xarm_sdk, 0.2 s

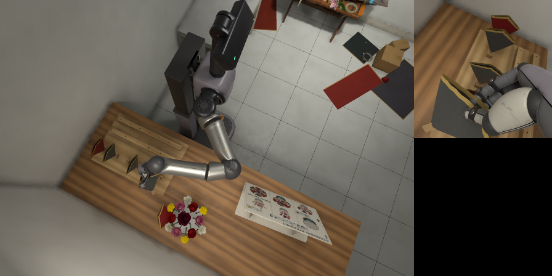R -47 -540 301, 21 -44 -87, -93 18 -32, 3, tips 14 29 104, 18 47 105, 3 43 105, -10 41 102. Base. Camera 231 -488 1427, -9 21 -97, 90 44 1
arm.set_servo_cartesian([-46.8, -539.8, 300.6, -159.9, -21.8, -108.5])
arm.set_gripper_position(36)
arm.move_thumb(14.3, 29.1, 103.8)
arm.move_index(17.6, 46.8, 105.4)
arm.move_middle(3.0, 43.4, 105.1)
arm.move_ring(-10.3, 40.5, 101.8)
base.move(0.0, 0.0, 0.0)

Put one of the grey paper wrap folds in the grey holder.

arm.set_servo_cartesian([19.3, -537.9, 286.7, -154.7, -13.4, -113.1])
arm.set_gripper_position(0)
arm.move_thumb(14.8, 68.2, 78.8)
arm.move_index(15.4, 20.0, 89.5)
arm.move_middle(4.7, 28.1, 95.8)
arm.move_ring(-10.1, 37.9, 100.0)
base.move(0.1, 0.0, 0.0)
